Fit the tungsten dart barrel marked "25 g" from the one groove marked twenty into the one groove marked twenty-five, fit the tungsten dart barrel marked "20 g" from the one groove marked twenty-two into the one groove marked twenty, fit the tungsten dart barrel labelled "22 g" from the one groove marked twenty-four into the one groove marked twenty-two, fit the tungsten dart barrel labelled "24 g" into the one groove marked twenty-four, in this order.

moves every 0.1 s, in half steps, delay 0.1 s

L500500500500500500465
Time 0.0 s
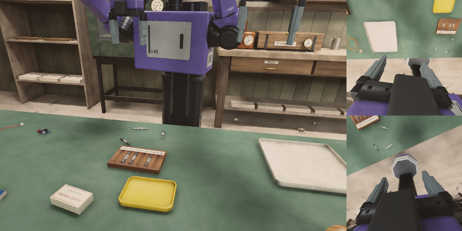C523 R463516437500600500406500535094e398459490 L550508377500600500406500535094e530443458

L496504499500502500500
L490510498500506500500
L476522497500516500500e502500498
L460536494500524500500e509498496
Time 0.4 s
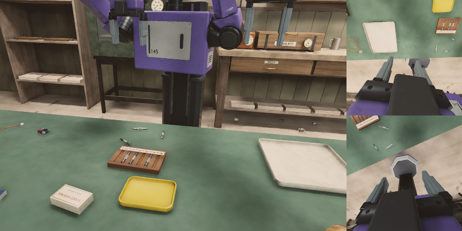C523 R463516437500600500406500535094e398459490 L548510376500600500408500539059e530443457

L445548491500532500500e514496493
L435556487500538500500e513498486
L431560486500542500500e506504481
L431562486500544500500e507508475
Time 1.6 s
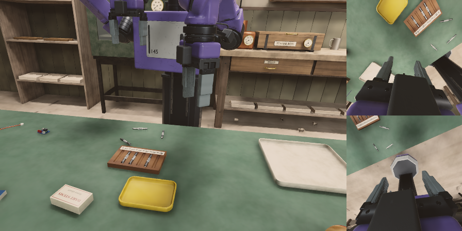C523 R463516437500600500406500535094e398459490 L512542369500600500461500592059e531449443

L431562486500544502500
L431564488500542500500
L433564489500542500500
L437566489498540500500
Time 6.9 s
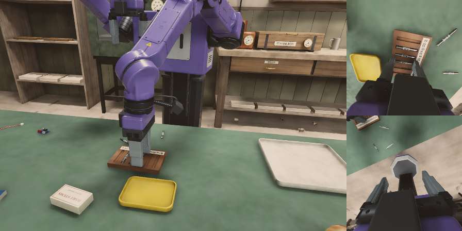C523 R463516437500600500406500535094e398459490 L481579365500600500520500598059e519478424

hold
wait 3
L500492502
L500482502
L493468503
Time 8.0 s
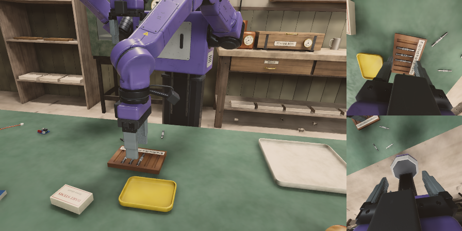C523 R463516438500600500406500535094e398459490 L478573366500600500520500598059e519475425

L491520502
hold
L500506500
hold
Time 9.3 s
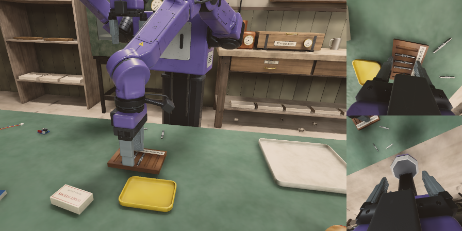C523 R463516437500600500406500535094e398459490 L476578366500600500520500598059e518480424

L500504500500500500487
hold
hold
hold
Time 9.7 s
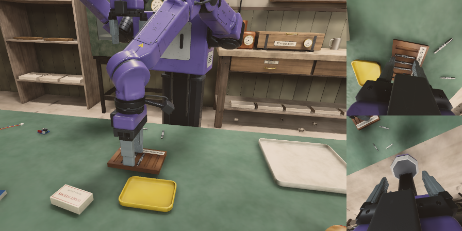C523 R463516437500600500406500535094e398459490 L476579366500600500520500598049e518480424

L502502502500500500496
hold
hold
L500502500
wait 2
L500494500
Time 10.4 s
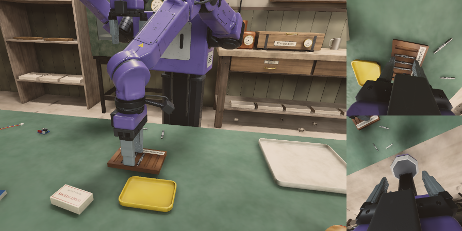C523 R463516437500600500406500535094e398459490 L476579366500600500520500598049e518480424

L502486500
L509470498
L517460497
L532466492
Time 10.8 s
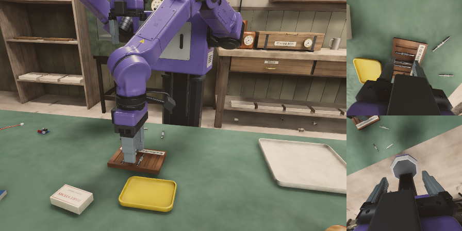C523 R463516437500600500406500535094e398459490 L477574366500600500520500598049e519476425

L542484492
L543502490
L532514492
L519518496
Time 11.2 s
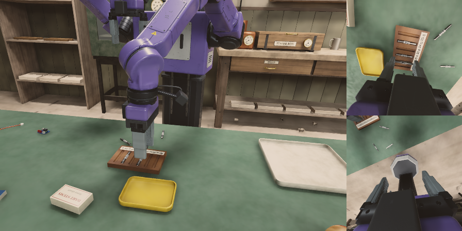C523 R463516437500600500406500535094e398459490 L485574364500600500520500598049e523473424

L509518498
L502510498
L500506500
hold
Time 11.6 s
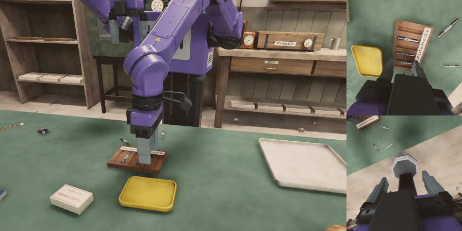C523 R463516437500600500406500535094e398459490 L486576364500600500520500598049e523475423

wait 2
L502504500
L504506499500502500500
L504510499
L502510500500502502500
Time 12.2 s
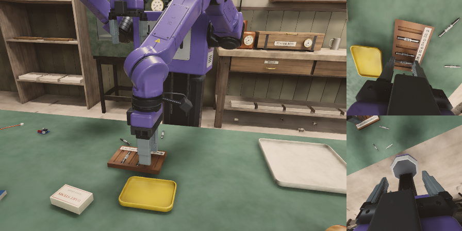C523 R463516437500600500406500535094e398459490 L486577364500600500521500598049e523475422

L502510500
L500506500
L500504500
L500502500500500500510
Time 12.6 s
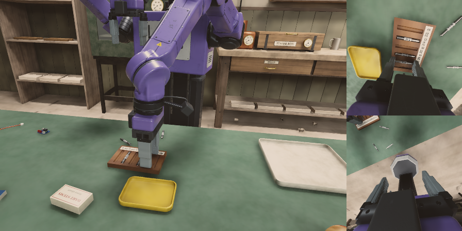C523 R463516437500600500406500535094e398459490 L486579364499600500522500598049e524476422

hold
hold
hold
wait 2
L500490500
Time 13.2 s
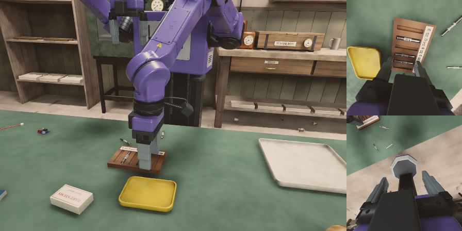C523 R463516437500600500406500535094e398459490 L486579364499600500522500598059e524476422

L498480502
L483468503
L466464507
L447472512500498500500
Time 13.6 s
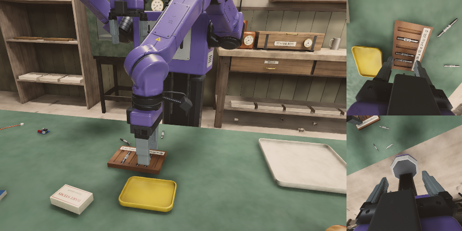C523 R463516437500600500406500535094e398459490 L484574364499600500521500598059e523474423

L438488514
L442504513
L453512511e482526496
L470518506e491524492
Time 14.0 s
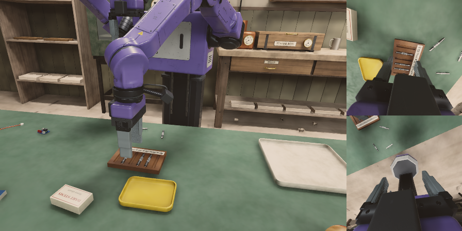C523 R463516437500600500406500535094e398459490 L474573367500600500521500598059e519476425

L485518503
L496514501
L500508500500500500500
hold
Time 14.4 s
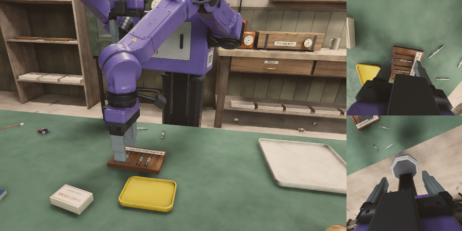C523 R463516437500600500406500535094e398459490 L471576367500600500521500598059e518480424

hold
hold
L500504500
L500508500
L500510500
